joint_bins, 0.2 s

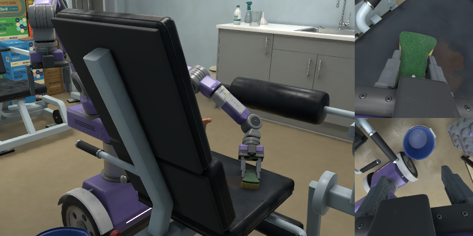R joints 13 -9 -23 97 -20 79 -11, 246 -473 947, 1 0 -100, -40 -92 0, 94. L joints -10 88 -47 49 -86 -55 69, 692 61 584, 40 -62 -68, -84 -55 0, 46. Torso joints 13. Camera 1269 -1045 1257, -61 71 -34, 76 66 2

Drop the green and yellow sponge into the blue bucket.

132 128 131 128 128 128 128 255 136 121 153 128 104 139 128 114 128
